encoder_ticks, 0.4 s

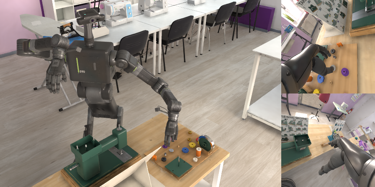R joints 121 13 -85 79 -97 92 -114, 503 9 535, 0 0 -100, 100 0 0, 96, tips 15 -12 123, 21 106 124, 4 106 125, -13 107 122, -28 104 102. L joints -18 47 32 92 66 -63 -25, 344 564 91, 1 -2 -100, -100 4 -2, 38, tips 15 -20 124, 24 -73 126, 6 -73 125, -10 -40 66, -22 -39 60. Torso joints 370. Base. Camera 1722 621 1280, -84 -14 -52, -16 99 -1
3422,2193,1076,2943,949,3092,748,96,15,-12,123,21,106,124,4,106,125,-13,107,122,-28,104,102,1841,2579,2415,3096,2795,1335,1762,38,15,-20,124,24,-73,126,6,-73,125,-10,-40,66,-22,-39,60,370,0,0,2048

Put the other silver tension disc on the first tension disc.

3422,2194,1076,2943,949,3092,747,96,15,-12,123,21,106,124,4,106,125,-13,107,122,-28,104,102,1868,2562,2378,2996,2786,1391,1694,39,15,-20,124,24,-74,126,6,-74,125,-10,-40,65,-21,-40,59,370,0,0,2048
